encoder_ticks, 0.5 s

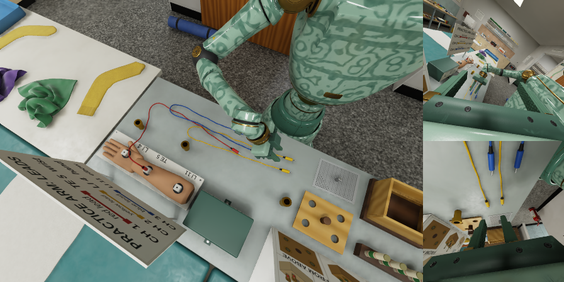R joints 28 50 -35 116 105 -82 -22, 403 -160 106, 6 64 -77, -100 8 -1, 31. L joints 65 40 -38 88 -67 88 -61, 496 118 417, -17 -98 -7, -89 12 44, 110. Torso joints 327. Base. Camera 656 -313 737, -36 -12 -93, -24 97 -3
2369,2620,1652,3373,3237,1109,1800,31,2793,2508,1621,3050,1288,3055,1357,110,327,0,0,2048

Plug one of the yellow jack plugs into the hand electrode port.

2375,2507,1610,3270,3149,1145,1756,31,2792,2508,1621,3050,1288,3055,1357,110,327,0,0,2048
